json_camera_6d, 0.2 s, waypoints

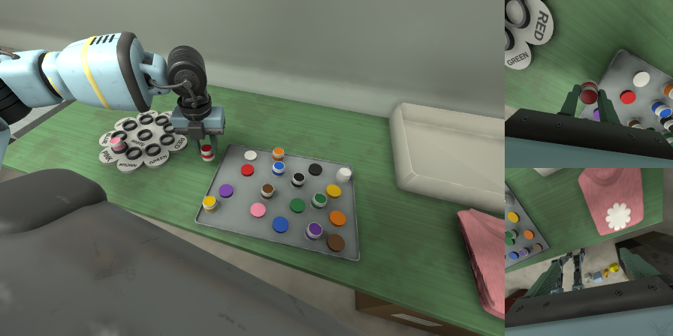R 395 101 216, 0 62 78, 91 33 -26, 110. L -121 -49 539, 0 62 79, 100 1 -1, 33. Base. Head 25 52. Camera 1315, 0 -62 -78
{"right": {"position": [0.395, 0.101, 0.216], "rotation": [0.422, -0.711, 0.563, 0.907, 0.331, -0.261], "gripper": 0.110}, "left": {"position": [-0.121, -0.049, 0.539], "rotation": [0.009, -0.786, 0.619, 1.000, 0.007, -0.007], "gripper": 0.033}, "base": [0.000, 0.000, 0.000], "head": [0.435, 0.902]}

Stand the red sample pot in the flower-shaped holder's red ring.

{"right": {"position": [0.395, 0.101, 0.216], "rotation": [0.422, -0.711, 0.562, 0.907, 0.331, -0.261], "gripper": 0.110}, "left": {"position": [-0.164, -0.076, 0.549], "rotation": [0.009, -0.786, 0.618, 1.000, 0.009, -0.004], "gripper": 0.027}, "base": [0.000, 0.000, 0.000], "head": [0.435, 0.902]}
